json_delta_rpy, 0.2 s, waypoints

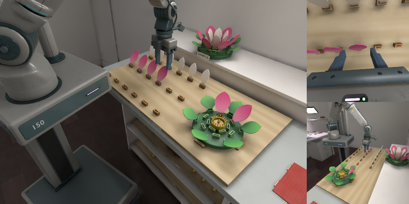R 231 470 113, 1 -5 -100, 97 -23 2, 61. Base. Camera 689 -186 549, -48 61 -63, 79 61 -2

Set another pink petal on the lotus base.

{"arm": {"position": {"x": 0.3, "y": -0.9, "z": -15.2}, "rotation": {"roll": 0.4, "pitch": 1.0, "yaw": 0.5}}, "base": {"forward": 0.2, "left": 0.0, "turn_left": 0.0}}
